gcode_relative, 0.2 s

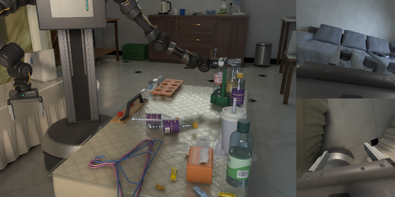R 474 -231 100, 0 0 -100, 0 -100 0, 110. L 234 946 228, 54 82 17, 83 -55 0, 30. Base. Camera 1704 27 584, -92 22 -34, 24 97 -1

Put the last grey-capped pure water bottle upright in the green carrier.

T2 G91 G1 X0.0 Y-0.3 Z-3.2 A0.0 B0.0 C0.0 S27.3
